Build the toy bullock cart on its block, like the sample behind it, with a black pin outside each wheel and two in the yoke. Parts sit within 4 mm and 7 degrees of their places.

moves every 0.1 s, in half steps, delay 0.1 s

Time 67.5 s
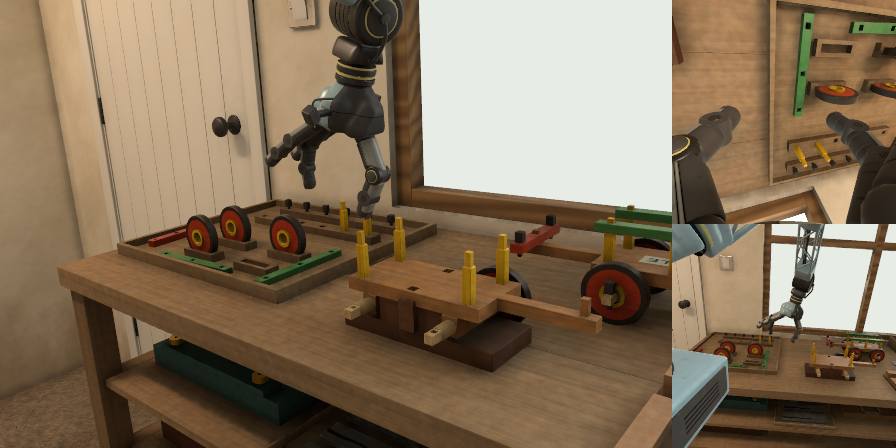C516 R493556497480596519430472565098t500438676i530625657m500559678r470625657e444415422

R420524586494500494500
R428526577495500496500
R441530563495500496500
R452532550
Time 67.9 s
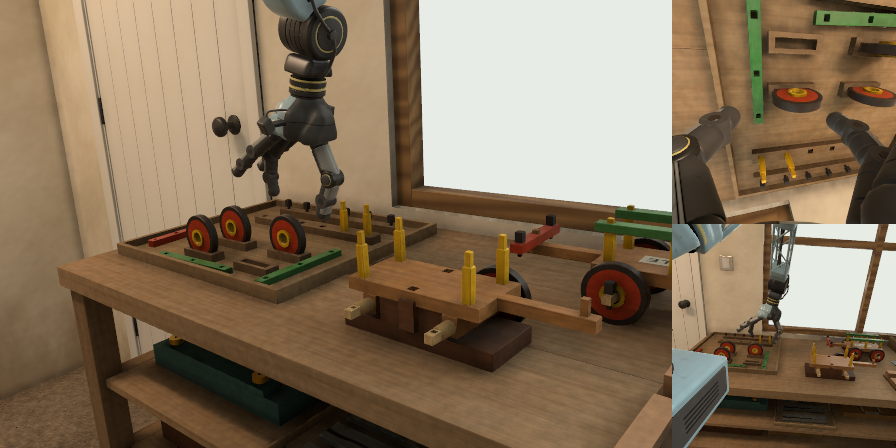C516 R477562514484597515429478566098t500438676i530625657m500559678r470625657e440412438

R469530531
R484530516
R496520505
hold
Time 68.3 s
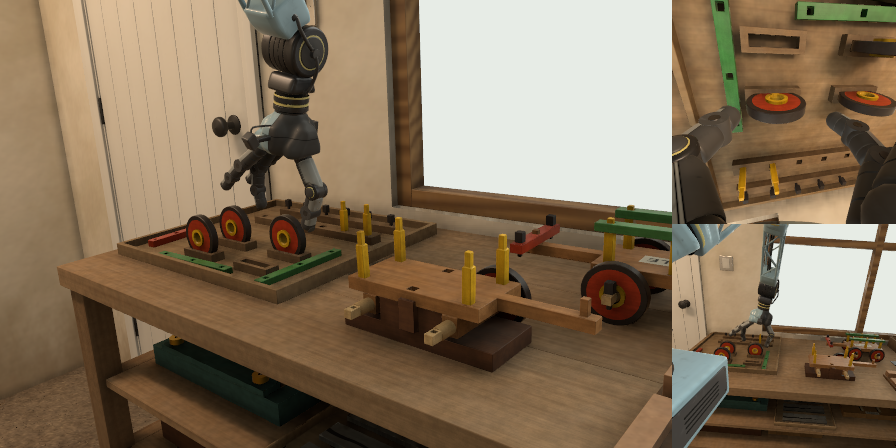C516 R471568520484598514428479567098t500438676i530625657m500559678r470625657e439414446

R500500500
hold
hold
R500510500
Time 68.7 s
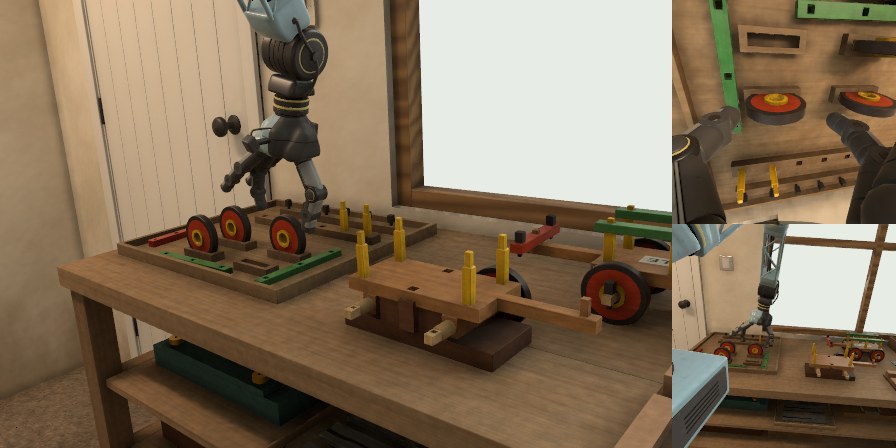C516 R471569520484598514428479567098t500438676i530625657m500559678r470625657e439415446

R502524499
R502538499
R502542499498498501500
R500536500
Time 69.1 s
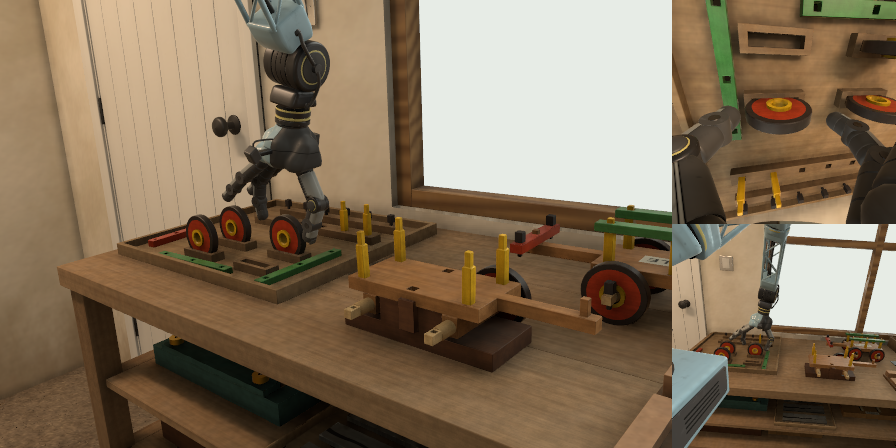C516 R472574520484598514428479566098t500438676i530625657m500559678r470625657e441418447

R500528500
R502516499
hold
hold
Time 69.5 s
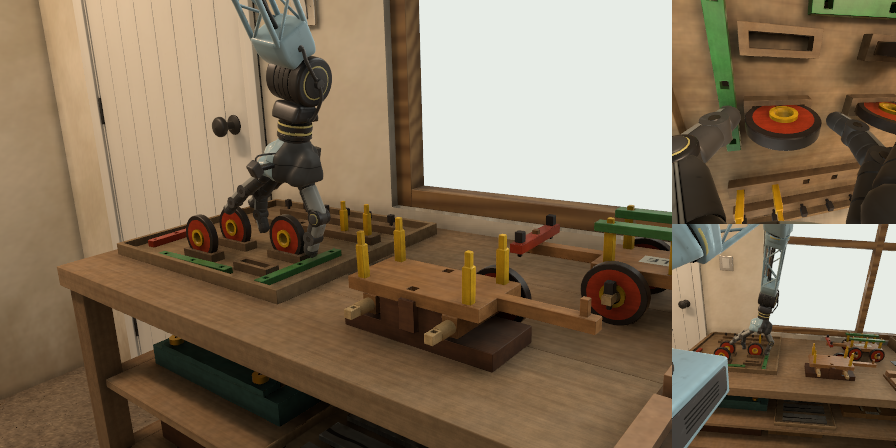C516 R472579520484598513428479566098t500438676i530625657m500559678r470625657e444422449

Rt500499500
Rt500503500m500496500
Rt500504500m500495500
hold
Rt500503500m500495500
Rm500495500
